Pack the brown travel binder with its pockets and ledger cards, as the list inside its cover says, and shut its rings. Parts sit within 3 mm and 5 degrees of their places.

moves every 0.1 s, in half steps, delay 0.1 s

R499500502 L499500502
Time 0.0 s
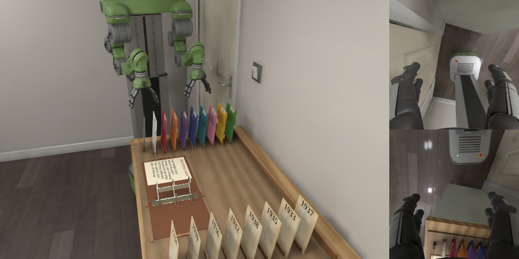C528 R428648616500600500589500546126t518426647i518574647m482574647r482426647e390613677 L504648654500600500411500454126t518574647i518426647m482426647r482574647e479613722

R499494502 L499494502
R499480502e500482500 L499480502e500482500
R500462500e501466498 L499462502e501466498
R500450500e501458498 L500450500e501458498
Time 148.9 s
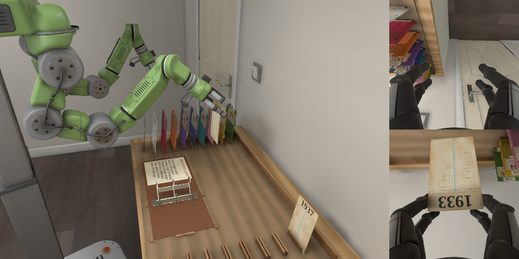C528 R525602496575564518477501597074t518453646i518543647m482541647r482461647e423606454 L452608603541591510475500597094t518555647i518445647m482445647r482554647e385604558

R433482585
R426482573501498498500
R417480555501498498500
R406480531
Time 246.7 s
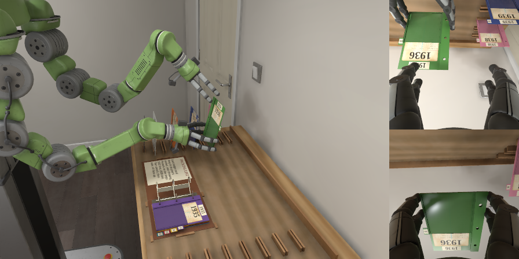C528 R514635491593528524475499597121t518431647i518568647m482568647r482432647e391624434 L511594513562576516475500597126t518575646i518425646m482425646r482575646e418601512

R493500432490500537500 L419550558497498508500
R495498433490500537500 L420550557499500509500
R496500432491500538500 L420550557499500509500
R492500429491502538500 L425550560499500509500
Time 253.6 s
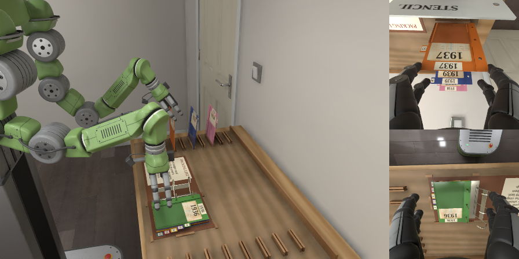C528 R472647427501600501475499597126t519424646i518575646m482576646r482425646e396602426 L477630548554583514475500597121t518569646i518432646m482442648r482559648e383626527

Rt500497498m500503498 L498484496
L500478490
L504472476
L510468461
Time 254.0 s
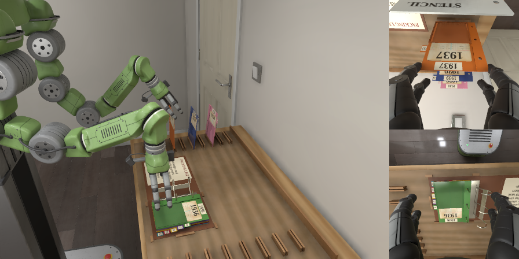C528 R472647427501600501475499597126t519421644i518579644m482579644r482422644e396602426 L477627546554583514475500597121t518569646i518432646m482442648r482559648e385625527

R502498504502500497500 L514464444501500498500
R509496511503500492500 L518460430501500496500
R523492523503500485500 L521462415
R538488536506500477500 L525466406501500496500
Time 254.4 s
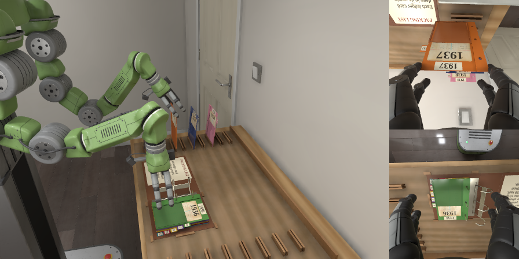C528 R474646429505600502475499597126t519421644i518579644m482579644r482421644e396602426 L481620534555582515475500597121t518569646i518432646m482442648r482559648e390622524

R552484548509500470500 L532468403
R562482554509500465500 L540468409502500497500
R564480558509500462500 L550466423
R566480560510500461500 L562466438499500497500
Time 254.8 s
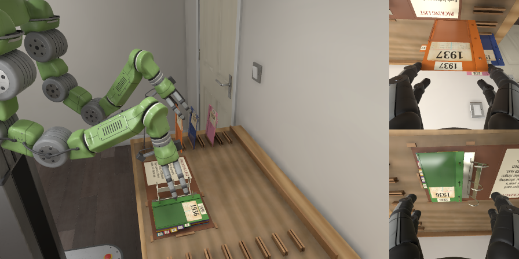C528 R486643439526596507475499597126t519421644i518579644m482579644r482421644e397606427 L489613515557581516474499597121t518569646i518432646m482442648r482559648e398617516

R566482560510500461500e506532509 L574464456e536476483
R566482560510500461500e504520505 L584464470e571452478
R560480561510500461500 L586464484
R555480562510500461500 L585464493
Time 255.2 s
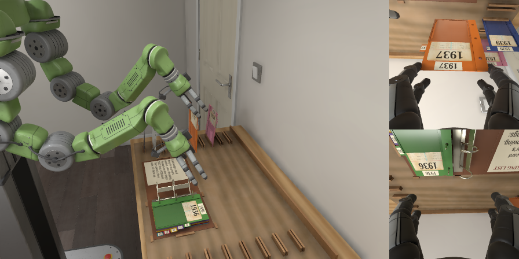C528 R501639451550585513475500597126t519421644i518579644m482579644r482421644e398611429 L505606505557581516474499597121t518569646i518432646m482442648r482559648e411608510

R545480562510500461500 L573470499499502497500
R526482564512500462500 L559476502
R507482565512500462500 L541482504
R494482566510500461500 L524486504
